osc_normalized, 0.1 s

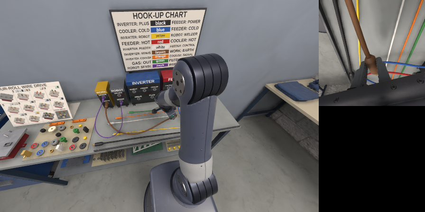R 448 -10 114, 11 -35 -93, 95 31 0, 23. Base. Head -8 48. Camera 19 143 718, 66 -9 -74, -14 -99 0

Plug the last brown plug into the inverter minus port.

[0.065, 0.084, 0.047, 0.005, -0.001, 0.111, 1.00, 0.000, 0.000, 0.000, 0.000, 0.000]
